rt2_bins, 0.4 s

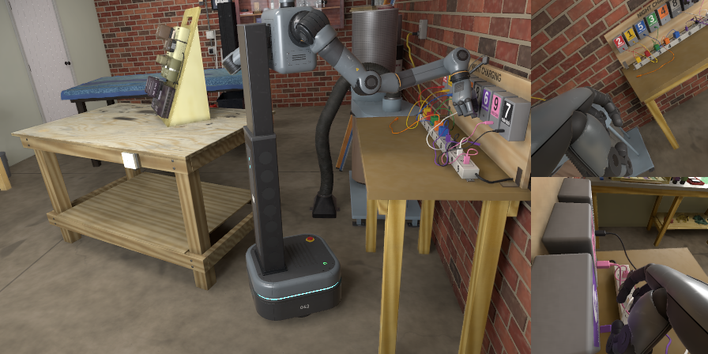R 621 -454 1036, 45 -16 -88, -75 -60 -28, 14, tips 17 25 108, 26 67 109, 6 44 75, -13 40 67. L 180 522 1141, 9 -15 -99, -93 34 -13, 11, tips 17 -27 108, 26 -66 109, 6 -43 75, -13 -40 67. Base. Camera -414 -1648 1438, 17 90 -39, 97 -22 -8

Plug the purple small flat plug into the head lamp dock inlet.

0 110 136 144 128 128 128 218 128 128 128 128 128 128 128 128 128 128 128 128 128 128 128 128 128 128 225 128 128 128 128 128 128 128 128 128 128 128 128 128 128 128
